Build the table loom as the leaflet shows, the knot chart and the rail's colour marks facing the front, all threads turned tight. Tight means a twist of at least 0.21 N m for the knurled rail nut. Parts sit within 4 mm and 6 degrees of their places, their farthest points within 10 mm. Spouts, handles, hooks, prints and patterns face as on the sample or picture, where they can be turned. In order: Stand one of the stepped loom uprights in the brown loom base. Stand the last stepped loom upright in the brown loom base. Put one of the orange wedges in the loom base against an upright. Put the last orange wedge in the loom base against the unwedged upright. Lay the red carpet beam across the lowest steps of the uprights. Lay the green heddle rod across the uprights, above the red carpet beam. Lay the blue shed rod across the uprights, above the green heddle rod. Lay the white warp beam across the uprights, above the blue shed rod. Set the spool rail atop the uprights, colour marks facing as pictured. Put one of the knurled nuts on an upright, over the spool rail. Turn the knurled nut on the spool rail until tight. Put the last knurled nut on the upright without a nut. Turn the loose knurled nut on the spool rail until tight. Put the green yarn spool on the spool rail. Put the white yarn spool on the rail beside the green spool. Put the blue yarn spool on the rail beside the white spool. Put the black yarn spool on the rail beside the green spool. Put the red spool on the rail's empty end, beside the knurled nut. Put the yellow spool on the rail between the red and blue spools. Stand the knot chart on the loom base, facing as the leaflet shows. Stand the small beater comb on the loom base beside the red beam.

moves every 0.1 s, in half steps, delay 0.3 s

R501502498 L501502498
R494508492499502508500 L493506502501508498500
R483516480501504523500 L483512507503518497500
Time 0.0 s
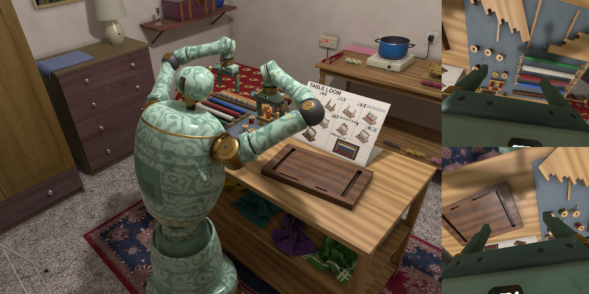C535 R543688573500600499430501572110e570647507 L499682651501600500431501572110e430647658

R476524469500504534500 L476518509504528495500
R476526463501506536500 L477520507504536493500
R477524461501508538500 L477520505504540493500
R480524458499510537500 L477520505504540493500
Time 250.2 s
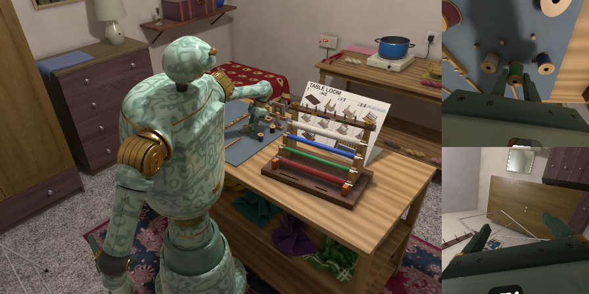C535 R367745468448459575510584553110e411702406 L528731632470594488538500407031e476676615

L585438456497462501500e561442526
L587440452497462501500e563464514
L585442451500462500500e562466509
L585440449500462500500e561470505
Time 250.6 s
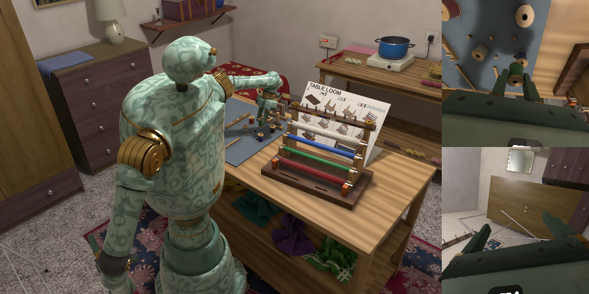C535 R367745468448459575510584553110e411702406 L542719625473595482556500417031e485664622

L585442449500462500500e565468502
L586442447498462499500e564472497
L584444447500462500500e563468495
L584444447501462498500
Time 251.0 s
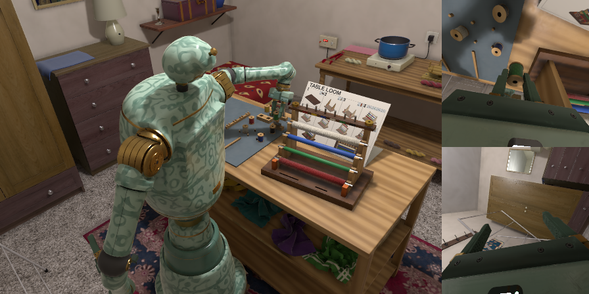C535 R367745468448459575510584553110e411702406 L559706614478594475577500436031e498657624

L583444442501462498500
L582442440498462499500
L580444439498462499500
L580444439501462498500
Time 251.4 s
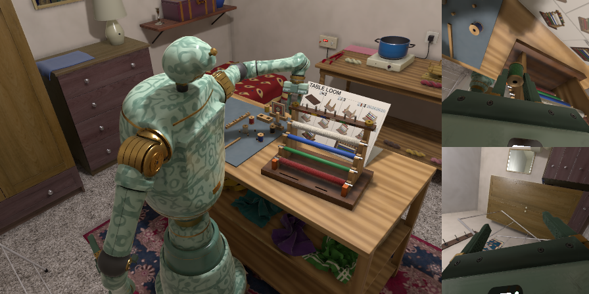C535 R367745468448459575510584553110e411702406 L577693603486594469591500459031e512651623

L577446436501462498500
L576446434501462498500
L572446431500462500500
L567446427500462500500
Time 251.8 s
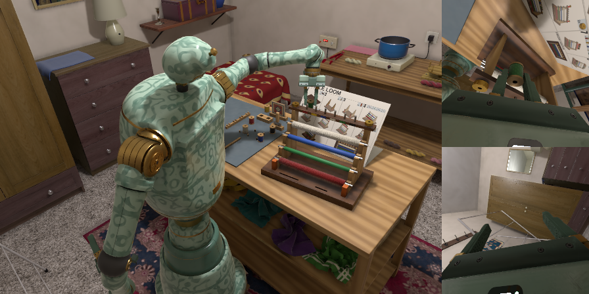C535 R367745468448459575510584553110e411702406 L593680590495594466599500485031e524641619

L562450423499464497500
L554456423499466497500
L540466427501468498500
L528474431501472498500e529472469
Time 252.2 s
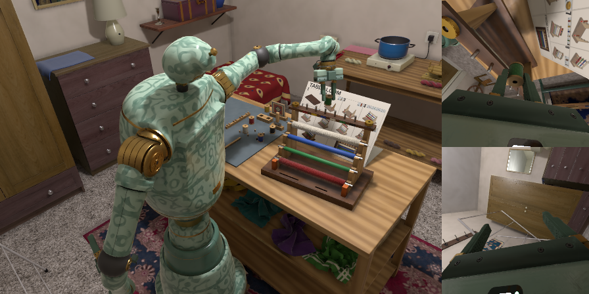C535 R367745468448459575510584553110e411702406 L608668575504594467599500513031e536631612

L514488437501478498500e519486479
L502502446500482500500e511490487
L497516463498488499500
L496522480
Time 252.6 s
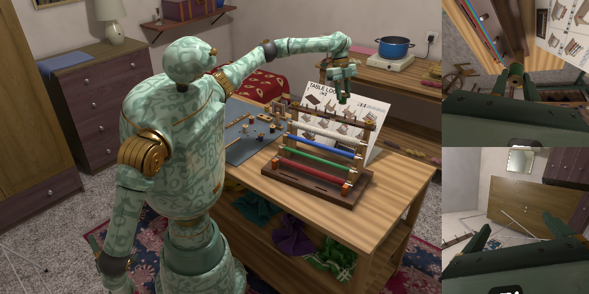C535 R367745468448459575510584553110e411702406 L617660560513594469594499535031e544623605

L496518492
hold
hold
hold
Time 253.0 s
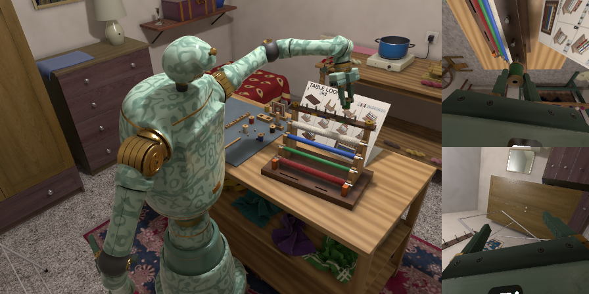C535 R367745468448459575510584553110e411702406 L617662551516594469590499544031e545623603

L502514501
L502526501
L502528501
L500526500
L500524500
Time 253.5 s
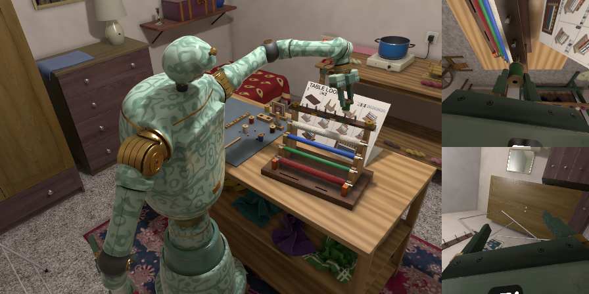C535 R367745468448459575510584553110e411702406 L617664551516594469590499543031e545623603

L500524500
L500524500
L498524499
L498520499
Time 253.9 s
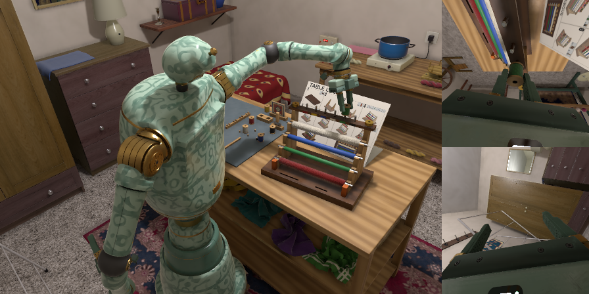C535 R367745468448459575510584553110e411702406 L617669551516594469590499543031e545625603

L500516500
L500510500
L500506500
hold
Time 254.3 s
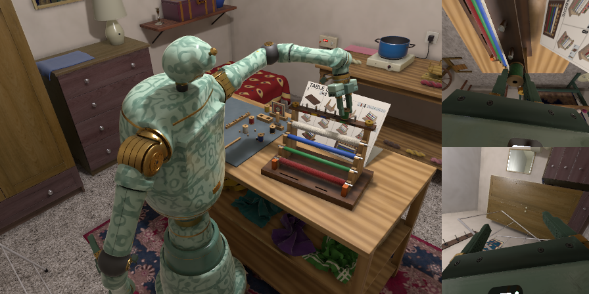C535 R367745468448459575510584553110e411702406 L617673551516594469590499543031e545626604

hold
L500504500500500500511
hold
hold
hold
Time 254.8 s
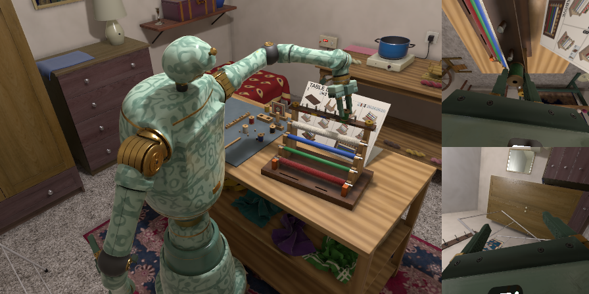C535 R367745468448459575510584553110e411702406 L617674551516594469590499543031e545626604

hold
hold
L498480499
L498456499
L500442500
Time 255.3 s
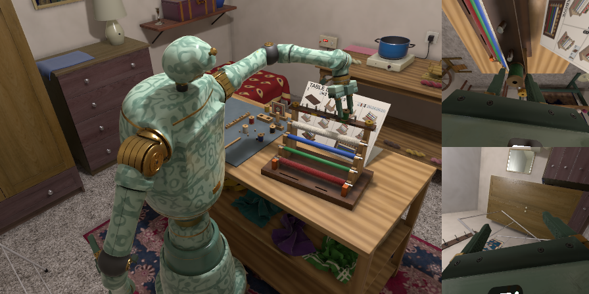C535 R367745468448459575510584553110e411702406 L617674551516594469590499543042e545626604

L501442503
L503454516499502502500
L504470533499506502500
L499490550500510500500
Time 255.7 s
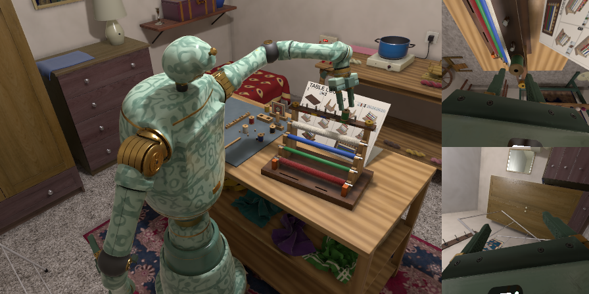C535 R367745468448459575510584553110e411702406 L617665551516594469590499543042e545624603

L489504562502512501500
L475518572502514501500
L463526578500516500500
L448538584500518500500
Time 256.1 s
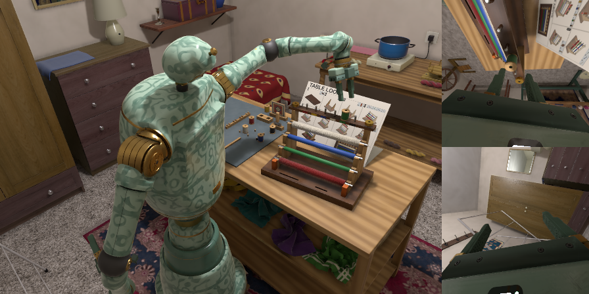C535 R367745468448459575510584553110e411702406 L617660559514594468592499539042e544622604

L439544586500520500500
L432548583500520500500
L427548578500520500500
L424550575502522501500
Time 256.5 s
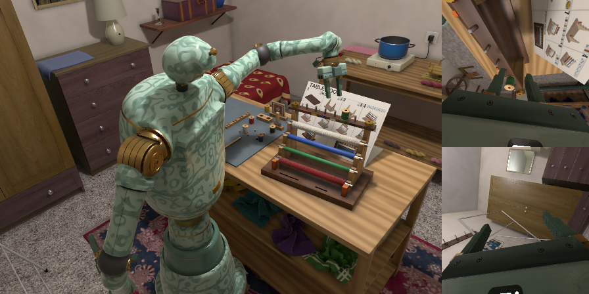C535 R367745468448459575510584553110e411702406 L611664573511594467596499529042e536629612

L423552572501522503500
L421554571501520503500
L419554569500520500500
L418554568500522500500
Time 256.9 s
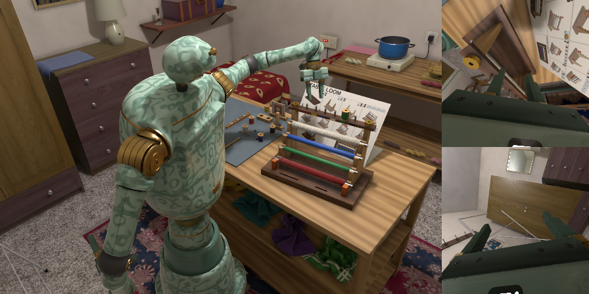C535 R367745468448459575510584553110e411702406 L594675592506594466599498513042e523644620

L416554566501522503500
L415554563501522503500e432518508
L413554563502520501500e429512507
L413554563502520501500e432514502
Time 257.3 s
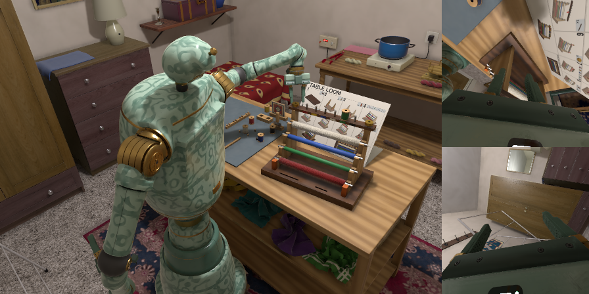C535 R367745468448459575510584553110e411702406 L577686607501594466600498498042e509657622

L414556561502520501500e435508500
L412558558500522500500e439514495
L412556558500522500500e441510494
L411558556500520500500e444510491
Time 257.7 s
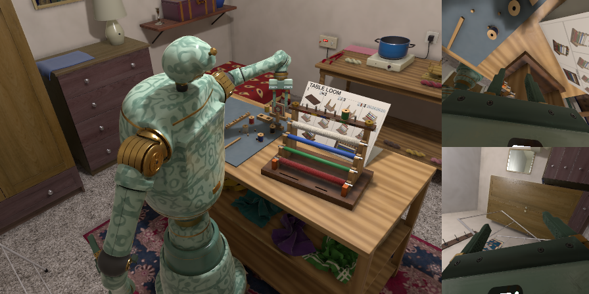C535 R367745468448459575510584553110e411702406 L560697620496594467598499483042e495663622

L412560554502520501500e449508490
L412562552502520501500e456516486
L415562551502520501500e462516486
L425558544502520501500e469514486
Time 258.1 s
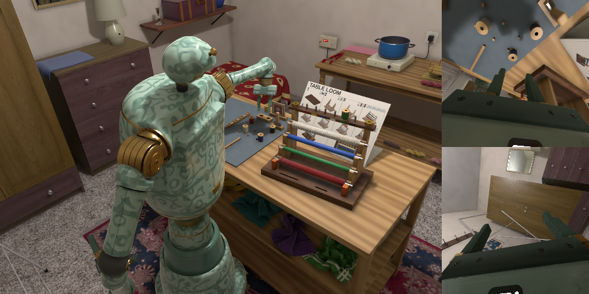C535 R367745468448459575510584553110e411702406 L541708632491594467595498468042e482668620

L436552536502516501500e476508490
L457544524500510500500e483502495
L477532514
L492518506
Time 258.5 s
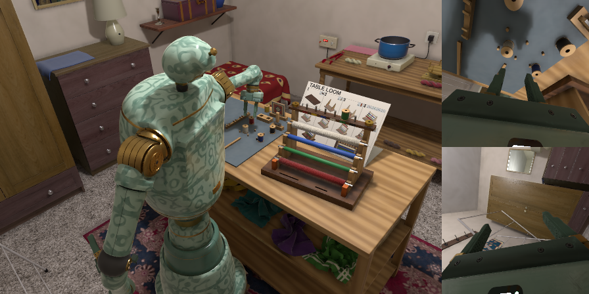C535 R367745468448459575510584553110e411702406 L525720642486594470589499455042e474673616

L499508502502500501500
hold
hold
L500518500
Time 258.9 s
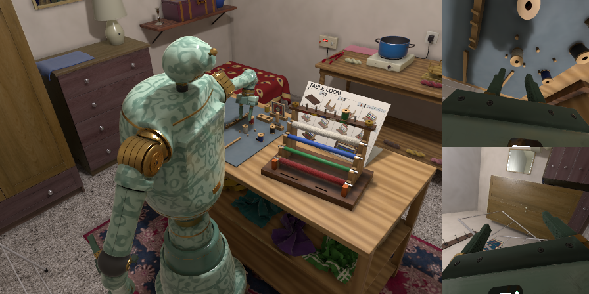C535 R367745468448459575510584553110e411702406 L520726645485594470588499452042e472675614

L497536501
L497548501
L500550500
L502546501
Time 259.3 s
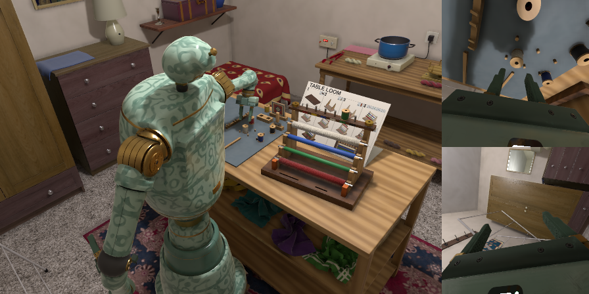C535 R367745468448459575510584553110e411702406 L520728645485594470588499452042e473676614

L502538501
L500530500
L500522500
L499514502
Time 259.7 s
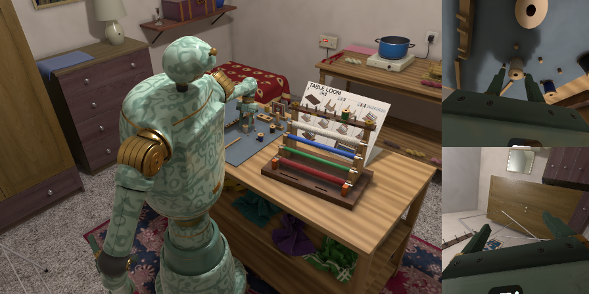C535 R367745468448459575510584553110e411702406 L520737645485594470588499453042e476682610

hold
hold
hold
L500504500500500500460
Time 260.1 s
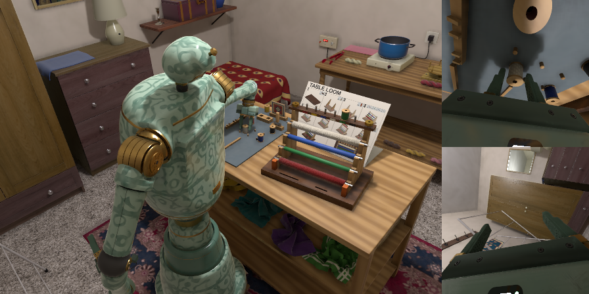C535 R367745468448459575510584553110e411702406 L520740645485594470588499453042e478685609

L500504500500500500460
L500504500500500500460
L499504502500500500490
L499504502500500500490
L499504502500500500490
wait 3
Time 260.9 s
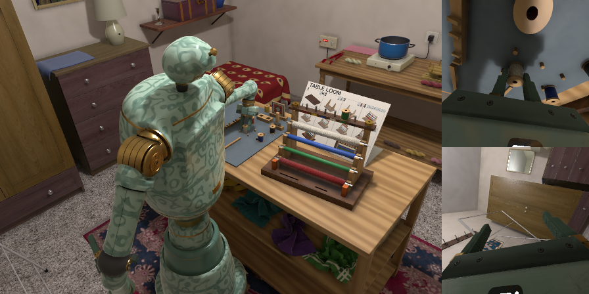C535 R367745468448459575510584553110e411702406 L520741645485594470588499453030e478685609

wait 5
L499484502e489488507
L500462500
L504454499
L512456495500498500500
L535452484500488500500
L555446471500478500500
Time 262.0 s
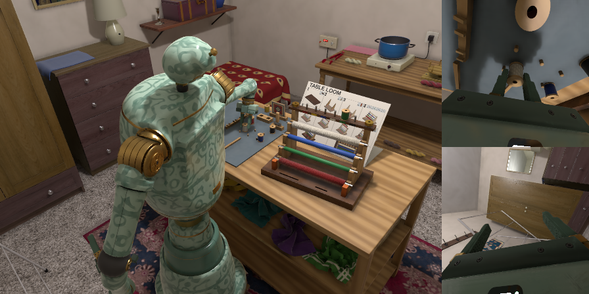C535 R367745468448459575510584553110e411702406 L520737645485594471588499453030e476684610

L573440460498472499500
L582438453498470499500
L587438450498468499500e526450529
L588438448498468499500e534454525
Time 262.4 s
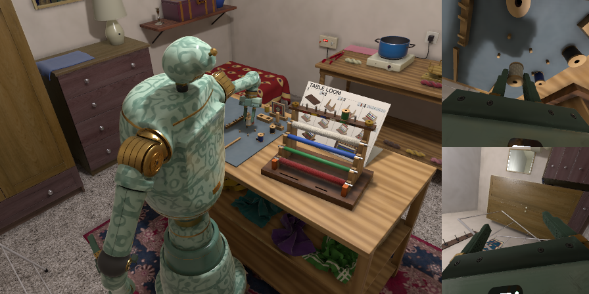C535 R367745468448459575510584553110e411702406 L526726641487595470591500459030e474676615

L588438446498468499500e539458523
L586440446500468500500e545470516
L585442445500468500500e548474513
L585442443498468499500e553476511
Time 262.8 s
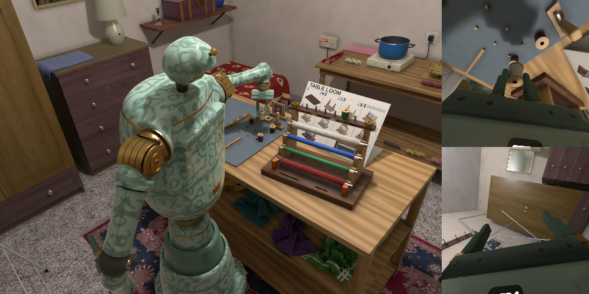C535 R367745468448459575510584553110e411702406 L544712631494594467598499480030e480667620

L584444441498468499500e556474509
L584444441498468499500e556470507
L582444440500468500500
L581444437500468500500e565466502
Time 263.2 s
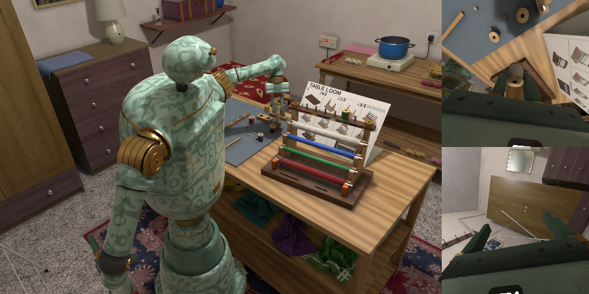C535 R367745468448459575510584553110e411702406 L561699619502594467600499503030e490662623

L579444437501468498500e568470496
L579444435499468497500
L576444432498468499500
L573446429500468500500
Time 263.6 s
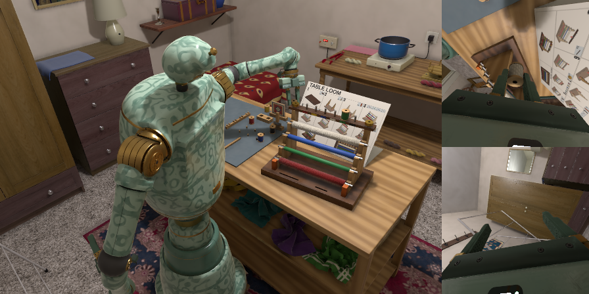C535 R367745468448459575510584553110e411702406 L578687606509594468597500526030e502656624

L570448426501468498500
L566448422501468498500
L561450421499468497500
L553454420498470499500
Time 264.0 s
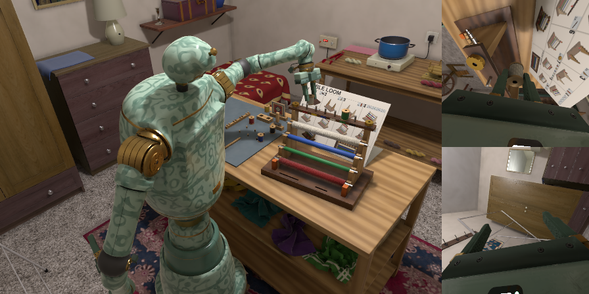C535 R367745468448459575510584553110e411702406 L594675591517594471588499548030e517647622

L539464422498474499500
L527474427501478498500
L512488435501480498500
L503500444500484500500
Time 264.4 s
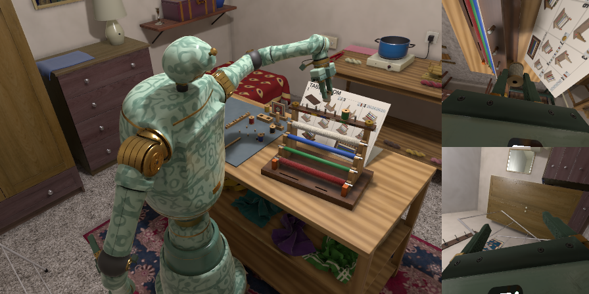C535 R367745468448459575510584553110e411702406 L606664575523594475575499566030e530636617

L495514463498490499500
L494522479
L496518492
hold
